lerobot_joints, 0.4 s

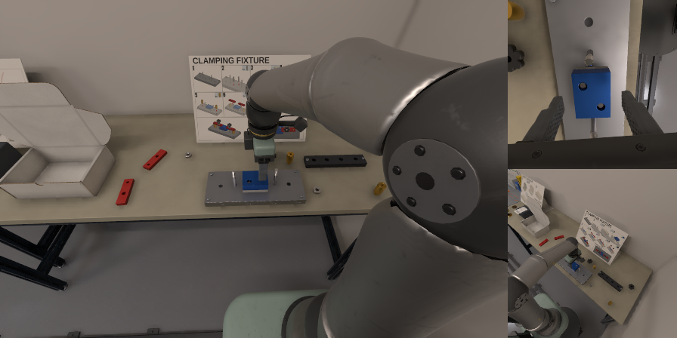R joints -36 2 -20 116 1 62 103, 409 113 111, 0 1 -100, -100 -4 0, 68. Torso joints 418. Camera 11 147 547, 66 -2 -75, -4 -100 0
{"j1.pos": -36.1, "j2.pos": 1.7, "j3.pos": -19.7, "j4.pos": 115.9, "j5.pos": 1.0, "j6.pos": 62.3, "j7.pos": 103.4, "grip.pos": 61, "t1.pos": 417.8}

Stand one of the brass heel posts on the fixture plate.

{"j1.pos": -29.2, "j2.pos": -3.2, "j3.pos": -25.3, "j4.pos": 117.3, "j5.pos": -1.5, "j6.pos": 65.6, "j7.pos": 84.7, "grip.pos": 54, "t1.pos": 417.7}
